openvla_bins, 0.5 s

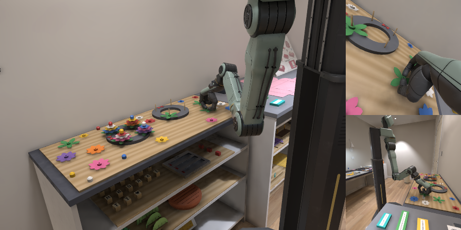R 193 -27 1409, 6 93 37, -55 -28 79, 1, tips 22 42 128, 25 71 130, 8 52 83, -13 49 74. Base. Camera 514, -6 -93 -37

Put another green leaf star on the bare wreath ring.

122 110 121 128 130 129 0 128 127 129 128 128 129 128 128 127 128 129 127 128 128 128
